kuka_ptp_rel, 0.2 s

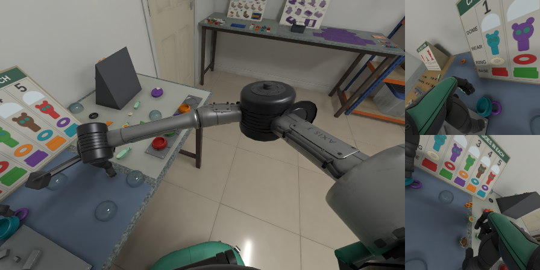R joints 85 2 -96 92 -136 65 -114, 433 198 60, 0 0 -100, 82 57 1, 29, tips 16 16 107, 16 77 107, 6 44 74, -10 40 66, -22 39 59. L joints 74 90 -84 129 56 -106 141, 333 437 77, 0 0 -100, 19 -98 0, 66, tips 15 -6 125, 23 -87 126, 6 -87 125, -10 -40 66, -21 -39 59. Torso joints 242. Base. Head -14 42. Camera 135 -20 490, 63 -18 -76, -24 -97 3

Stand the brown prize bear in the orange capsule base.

R: GRIP(28.7)
L: PTP_REL {A1 -0.34, A2 -0.34, A3 0.22, A4 -1.31, A5 2.24, A6 -1.36, A7 3.89}
L: GRIP(65.7)
